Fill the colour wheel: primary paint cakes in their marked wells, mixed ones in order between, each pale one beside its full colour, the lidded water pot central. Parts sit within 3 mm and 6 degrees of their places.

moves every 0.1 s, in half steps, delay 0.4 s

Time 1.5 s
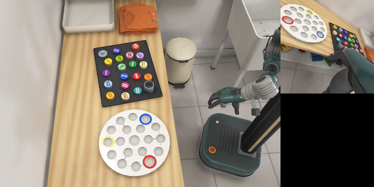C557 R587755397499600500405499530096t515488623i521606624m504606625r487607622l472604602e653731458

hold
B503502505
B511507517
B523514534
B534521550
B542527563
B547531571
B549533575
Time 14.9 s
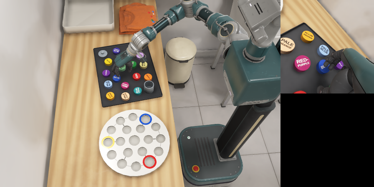C557 R473791477501600500405501469048t515515624i524578625m506578625r490540566l479539559e562724532

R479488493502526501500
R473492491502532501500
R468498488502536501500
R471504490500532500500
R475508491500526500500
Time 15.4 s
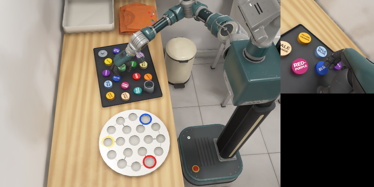C557 R470789476500600500403500477048t515515624i524579625m506578625r490540566l479539559e560726530

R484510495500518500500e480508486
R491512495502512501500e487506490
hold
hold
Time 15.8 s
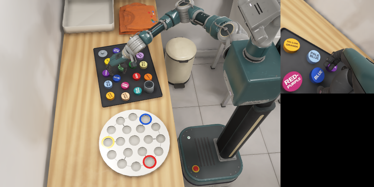C557 R464789474501600500400501500048t515515624i524579625m506578625r490540567l479539559e554731525

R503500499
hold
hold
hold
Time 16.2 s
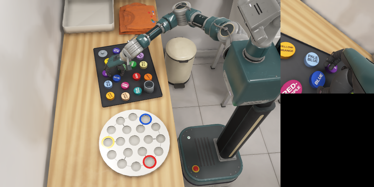C557 R462791474500600501400500507048t515515624i524579625m506578625r490540567l479539559e552732524

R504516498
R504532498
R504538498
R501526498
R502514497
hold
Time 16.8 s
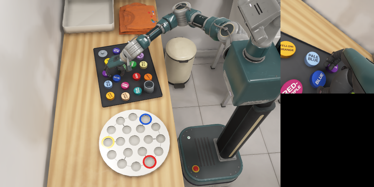C557 R463794474500600501400500507048t515515624i524579625m506578625r490540567l479539559e552733523

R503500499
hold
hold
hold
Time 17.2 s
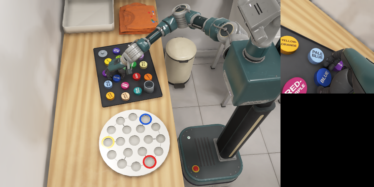C557 R463798474500600501400500507048t515515624i524579625m506578625r490540567l479539559e552735523

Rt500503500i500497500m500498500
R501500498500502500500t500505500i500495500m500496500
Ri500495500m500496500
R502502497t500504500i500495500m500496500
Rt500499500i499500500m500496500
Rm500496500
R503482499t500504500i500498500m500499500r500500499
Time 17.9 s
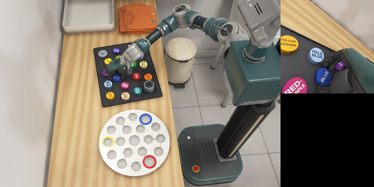C557 R462798474500600501400500508041t515519624i524574625m506575625r490540567l479539559e552735523

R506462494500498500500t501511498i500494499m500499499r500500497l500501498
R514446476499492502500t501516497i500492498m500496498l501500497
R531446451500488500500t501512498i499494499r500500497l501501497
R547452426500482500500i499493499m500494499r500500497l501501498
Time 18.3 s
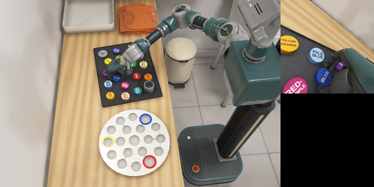C557 R463798474501600501400501508040t515517624i523574625m506572625r490540566l479539559e552735523

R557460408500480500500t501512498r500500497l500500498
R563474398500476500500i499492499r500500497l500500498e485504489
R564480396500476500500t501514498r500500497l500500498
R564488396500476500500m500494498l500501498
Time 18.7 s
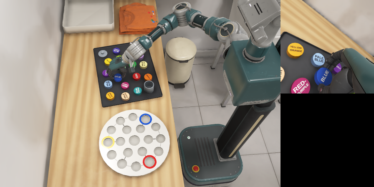C557 R468788465500600501400500500037t515520624i524573625m506573625r490540562l479540556e552732524

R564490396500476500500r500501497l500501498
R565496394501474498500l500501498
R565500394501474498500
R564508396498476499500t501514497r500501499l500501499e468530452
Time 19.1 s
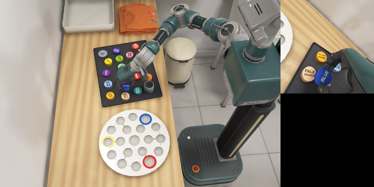C557 R480783445499600501401500484037t515520624i524573626m506572625r490540559l479540553e549734520

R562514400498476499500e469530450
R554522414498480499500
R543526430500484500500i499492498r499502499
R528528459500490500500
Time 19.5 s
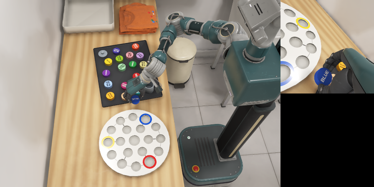C557 R492784424500600501405500467037t515520624i524573626m506572625r490541557l478541551e542741511

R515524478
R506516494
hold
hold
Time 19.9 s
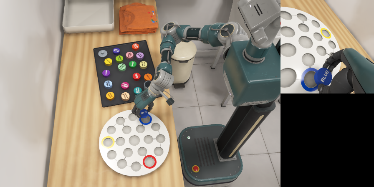C557 R501789410500600501410500457037t515520624i524573625m506572625r490543556l478542551e539747503

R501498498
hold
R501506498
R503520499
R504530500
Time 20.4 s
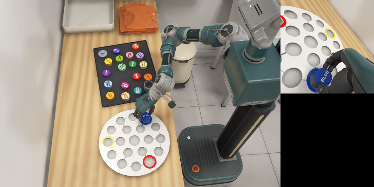C557 R501791409500600501410500456037t515520624i524573625m506572625r490543556l478542551e539748502

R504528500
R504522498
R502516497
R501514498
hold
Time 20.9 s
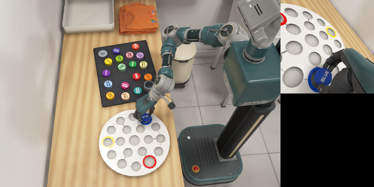C557 R502795410500600501410501456037t515520624i524573625m506572625r490543556l478542551e541750502

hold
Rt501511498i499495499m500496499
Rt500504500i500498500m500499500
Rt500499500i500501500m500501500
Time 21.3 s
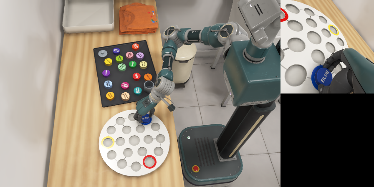C557 R502798409500600501410500456037t515519624i523572625m506572625r490543556l478542551e541751502

Rt500499500i500501500m500501500
R503498499t500498500i500502500m500502500
R503488499t500498500i500503500m500503500
R501472503t500496500i500504500m500504500
R495458509t500497500m500504500r500499502l500499501e490476510
R483454534500506500500i500503500r501497503l501498505e497464529
R466456559500512500500m500502500r500499505l500499503e507458543
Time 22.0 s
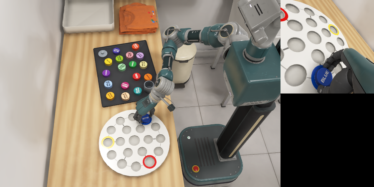C557 R502797409500600501410501456042t515517624i524575625m506574625r490543556l478542551e541751502

R455466583500516500500r500499503l501499505e521454556
R451474589500516500500r500500502l501499504
R448480595502516501500t500501500r500500502
R447484596502516501500r500500502l500499502
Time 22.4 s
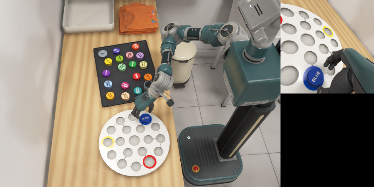C557 R498789416500600501408500460049t515514624i524578625m506578625r490541559l478540554e541745507

R447486596502516501500r500500502l500500502
R447490596500518500500r500500502
R447492596500518500500r500500502
R447494596500518500500r500500502
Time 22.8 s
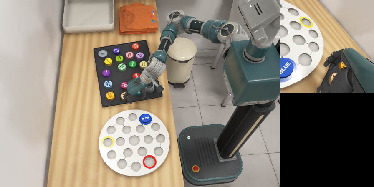C557 R488785435500600501405500470049t515514624i524579625m506579625r490541562l479539558e547737518

R447494596501518503500
R447498596501518503500e517474519
R447500596500518500500
R445500595500516500500
